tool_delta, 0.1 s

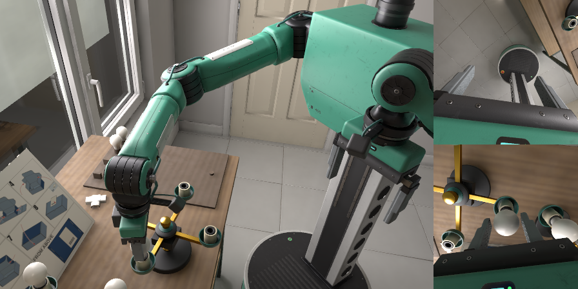R -147 639 467, 0 100 0, 8 0 -100, 53. L 260 397 406, 0 100 0, -54 0 84, 110. Base. Camera 840, 2 60 80, 100 -4 0

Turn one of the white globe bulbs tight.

R499500500500500462500 L500500500500500500500 B500500500
